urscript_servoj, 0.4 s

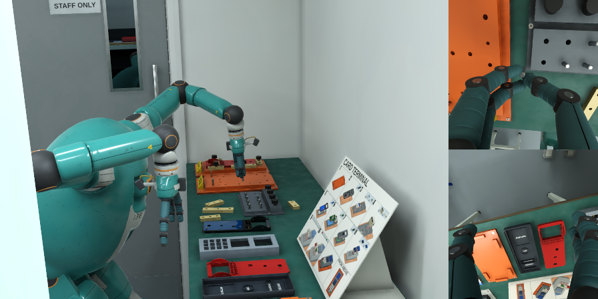R joints 121 120 -79 134 114 -93 -49, 326 -368 171, 0 1 -100, 0 100 1, 126, tips 0 -75 146, 12 74 147, -12 74 147. L joints 129 102 -105 122 -85 78 -35, 438 370 88, 8 9 -99, 18 -98 -7, 0, tips 0 8 145, 12 -9 146, -12 -3 145. Torso joints 384. Base. Camera 640 -1674 720, -12 96 -25, 99 12 -4
servoj([2.1164, 2.0968, -1.3729, 2.3317, 1.9842, -1.6194, -0.8524]) # right
rq_move(0) # right
set_thumb([0.000, -0.075, 0.146]) # right
set_index([0.012, 0.074, 0.147]) # right
set_middle([-0.012, 0.074, 0.147]) # right
servoj([2.2579, 1.7727, -1.8401, 2.1220, -1.4860, 1.3528, -0.6152]) # left
rq_move(255) # left
set_thumb([0.000, 0.008, 0.145]) # left
set_index([0.012, -0.009, 0.146]) # left
set_middle([-0.012, -0.003, 0.145]) # left
set_torso([0.384])
set_base([0.000, 0.000, 0.0000])

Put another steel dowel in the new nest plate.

servoj([2.1153, 2.0959, -1.3739, 2.3323, 1.9826, -1.6186, -0.8516]) # right
servoj([2.2629, 2.0779, -1.8639, 2.2222, -1.5531, 1.4183, -0.6978]) # left
rq_move(254) # left
set_thumb([0.000, 0.002, 0.142]) # left
set_index([0.012, -0.002, 0.144]) # left
set_middle([-0.012, -0.002, 0.144]) # left
